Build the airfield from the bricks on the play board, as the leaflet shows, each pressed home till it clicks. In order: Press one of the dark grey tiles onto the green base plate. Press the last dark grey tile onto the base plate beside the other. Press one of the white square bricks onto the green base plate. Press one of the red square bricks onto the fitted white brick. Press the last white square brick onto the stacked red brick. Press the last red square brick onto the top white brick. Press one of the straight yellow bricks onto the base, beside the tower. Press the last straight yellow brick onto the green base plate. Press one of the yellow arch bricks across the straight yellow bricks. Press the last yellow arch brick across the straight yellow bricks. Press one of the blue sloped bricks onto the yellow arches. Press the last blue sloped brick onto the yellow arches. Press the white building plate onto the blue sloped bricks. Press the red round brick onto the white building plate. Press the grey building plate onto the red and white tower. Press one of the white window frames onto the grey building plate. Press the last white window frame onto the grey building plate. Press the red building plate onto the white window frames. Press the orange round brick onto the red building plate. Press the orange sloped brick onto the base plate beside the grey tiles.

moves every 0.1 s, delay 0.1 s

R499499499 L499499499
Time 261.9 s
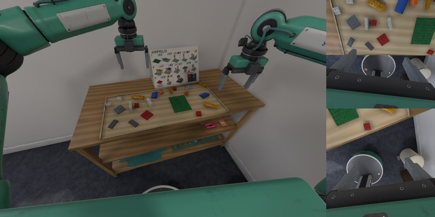C547 R576574345501600500600499508110e645533284 L467565376500600501600500508110e400523311

B503497501
B510490503
B519480505
B528470507
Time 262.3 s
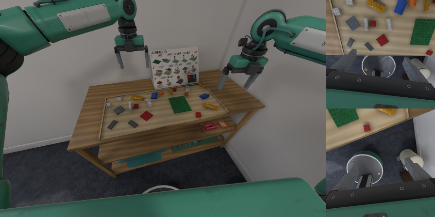C546 R577574346501600500600499508110e645533284 L468565377501600501600499508110e400523312

B535463509
B539459510
B541458510
B540459510
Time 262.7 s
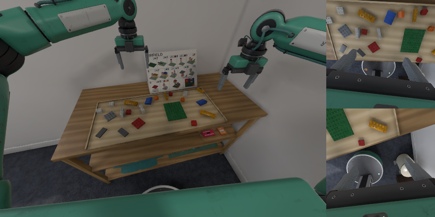C547 R576574346501600500600499508110e643533281 L467565376500600500600500508110e398523310

B537462510
B531468508
B524476506
B514485504
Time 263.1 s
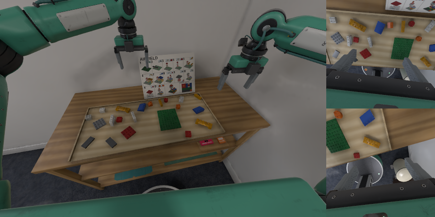C547 R576574345500600500600500508110e643533281 L467565376500600500600500508110e398523309

hold
hold
hold
hold
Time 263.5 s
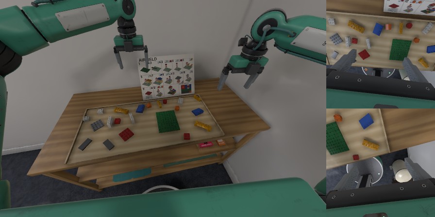C547 R576574345501600500600499508110e645533284 L467565376500600501600500508110e400523312

hold
hold
hold
hold
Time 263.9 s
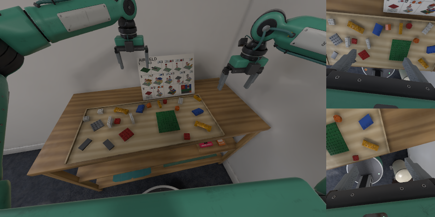C547 R576574345501600500600499508110e645533284 L467565376500600500600500508110e400523311

hold
hold
L492501493500501500500
L483504485500503500495
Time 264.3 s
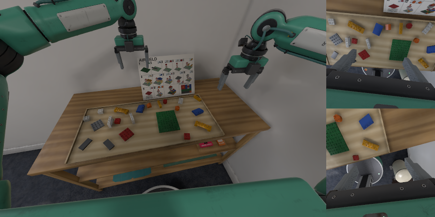C547 R576574345501600500600499508110e645533284 L467565376500600500600500508110e400523311

L469517474500506500500
L458533464500508500480
L452544459500509500500e445523471
L451548458499510500480e447525467
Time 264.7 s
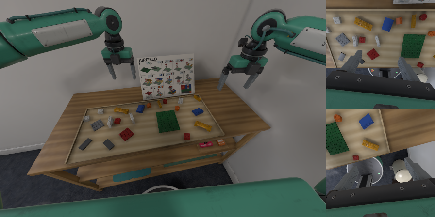C547 R576574345501600500600499508110e645533284 L452576364500600501600500498085e384527305

L452550456499510500500e449528463
L451550456499510500481e453528459
L451550457499510499500e457529455
L451550457499510499500
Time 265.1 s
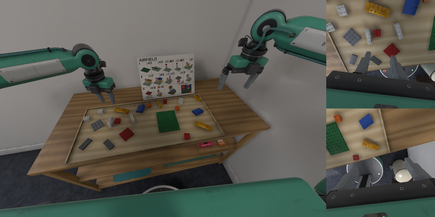C547 R576574346501600500600499508110e646533284 L431598345500600500598500482046e361539288

L451550457500510500500
L452550457500510501500
L454550458499509500500
L457548462499509500500e482519449
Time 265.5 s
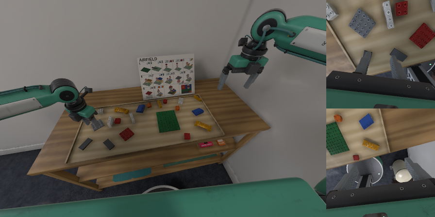C547 R576574346501600500600499508110e646533284 L409621327500600500595500467046e345552264

L468538472500507501500e489513463
L481527482500504501500e495508479
L491514491e497503490
L497503497500500500500
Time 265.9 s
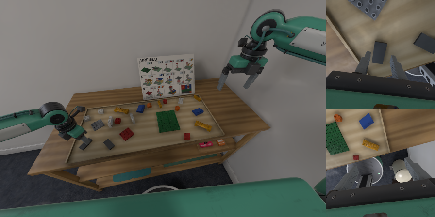C547 R576574346501600500600499508110e646533284 L397637317500600500591500459046e339559247

L500499499
hold
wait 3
L501498499
hold
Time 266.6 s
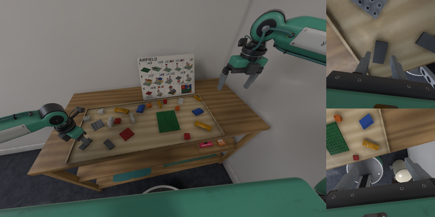C547 R576574346501600500600499508110e646533284 L396637316500600500591500459046e339559246

hold
hold
L499507499
L497515499
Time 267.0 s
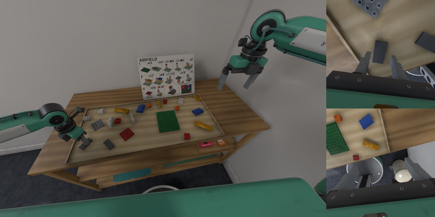C547 R576574346501600500600499508110e646533284 L397637316500600500591500459046e339559246

L498514499
L500509499
L500504499
hold
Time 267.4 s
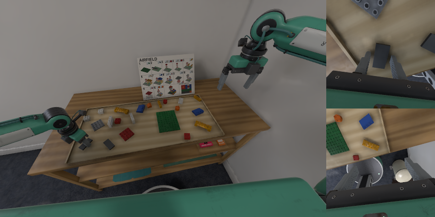C547 R576574346501600500600499508110e646533284 L396643316500600500591500459046e339560247

hold
L500499499500501500474
hold
hold
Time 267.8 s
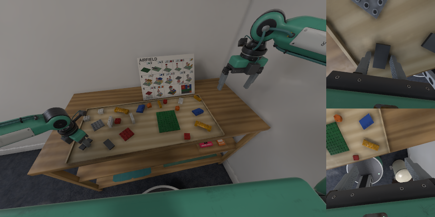C547 R576574346501600500600499508110e646533284 L396643316500600500591500459033e339561247

hold
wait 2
L510494502500498500500
L522489505500497500500
L540484509500495501500
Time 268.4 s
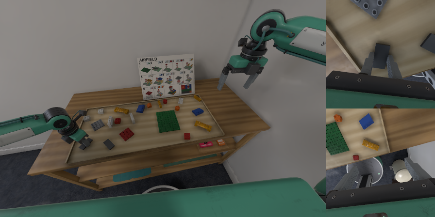C547 R576574346501600500600499508110e646533284 L397642317500600500592500460031e340560248

L555482513500493500500e516492551
L563487515500492500500e525490563
L565493515500491500500e531495565
L566497515500491500500e536498564
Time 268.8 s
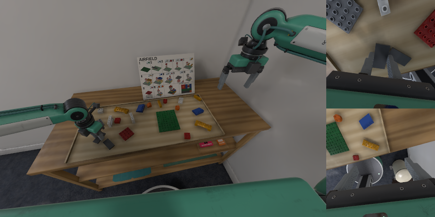C547 R576573346501600500600499508110e645533284 L419635322499600500595500469031e347556269

L566499514501491499500e541500560
L566500515501491499500e547501557
L566499516500491499500
L566499515500491499500
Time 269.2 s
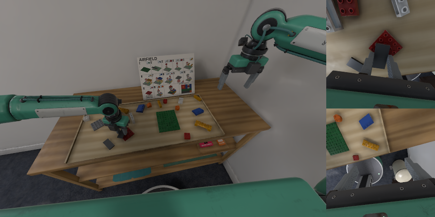C547 R576574346501600500600499508110e645533284 L449635328499600500598501483031e365556296

L566500515501491500500
L566500516501492500500e559503538
L566500515501492499500e560503532
L565499515501491499500e561507527
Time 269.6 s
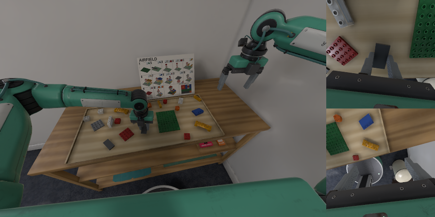C547 R576574346501600500600499508110e645533284 L479636335499600499600501496031e390559315

L564499516501491499500e562508522
L563500516501491499500e563505517
L558502514500492500500
L543503511501494500500
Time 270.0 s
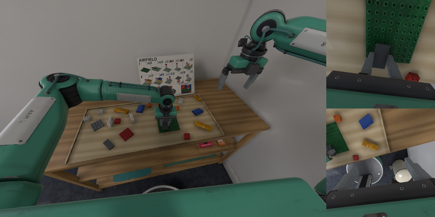C547 R576574345501600500600499508110e645533284 L508636342500600499600500510031e418560325

L526505506501496499500
L510504503
L501501501
hold
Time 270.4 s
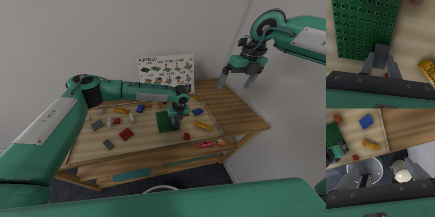C547 R576574345501600500600499508110e645533284 L521638345500600500599500516031e431563327

hold
hold
hold
hold
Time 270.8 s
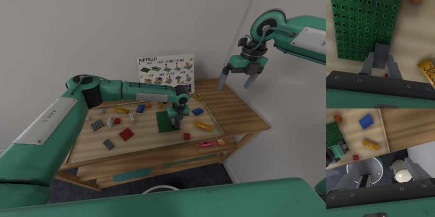C547 R576574345501600500600499508110e645533284 L521638345500600500599500516031e431563327

L498499499
L498499499
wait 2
L501503498
L502507497501501499500
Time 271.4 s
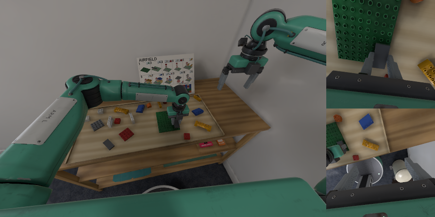C547 R576574345501600500600499508110e645533284 L521638345500600500599500516031e431563327

L501507498
L499505499
L499502499
hold
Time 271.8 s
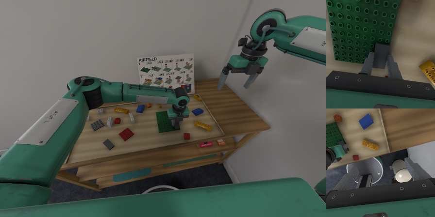C547 R576574346501600500600499508110e645533284 L522640344501600500599499515031e431565327

hold
L500501498
L500500498
hold
L499500498
